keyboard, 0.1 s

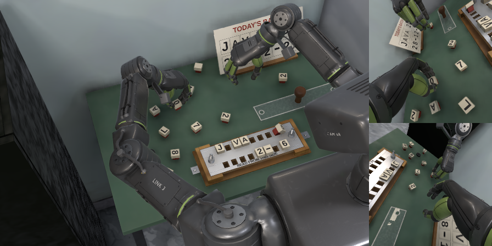R 124 1014 884, 2 100 0, -99 1 -15, 38, tips 15 20 124, 24 74 125, 6 73 125, -10 40 66, -21 39 59. L -75 1078 854, -1 100 1, -82 0 -58, 21, tips 15 -29 124, 24 -64 125, 6 -65 125, -10 -41 56, -22 -41 51. Base. Camera 1130, -4 81 58, 100 5 0

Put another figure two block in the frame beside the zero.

R> d6 w3 e1 x2 thumb 0 2 0 middle 1 -2 0 L> d14 r15 s6 q4 x15
